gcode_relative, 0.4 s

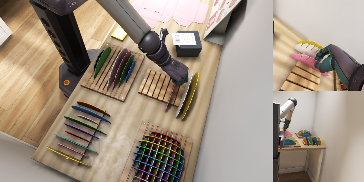R 718 -37 98, 13 4 -99, 97 22 14, 9, tips 15 35 124, 24 58 125, 7 58 125, -10 40 66, -21 39 60. Base. Camera 778 -460 754, -23 38 -90, 82 57 3

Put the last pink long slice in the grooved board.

G91 G1 X-0.5 Y0.0 Z-0.9 A0.0 B0.0 C0.0 S8.3
